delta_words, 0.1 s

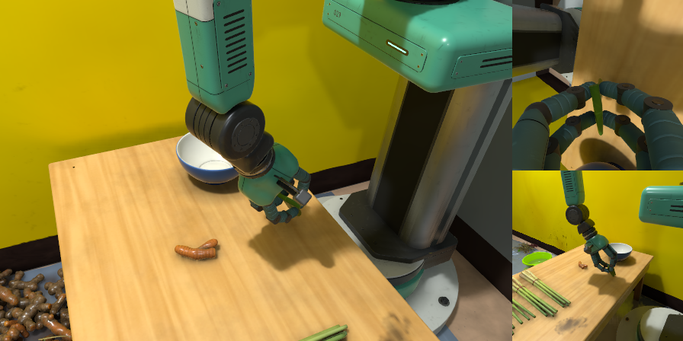R 77 466 520, 41 83 38, -61 56 -57, 0, tips 18 -7 146, 18 9 145, -18 8 146, -18 -8 145. Camera 523, 3 61 79, 100 -5 0

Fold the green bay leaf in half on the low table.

R left 5 down 6 near 4 tipaway 6 tipright 6t500502499i500496498m500497499r500504499
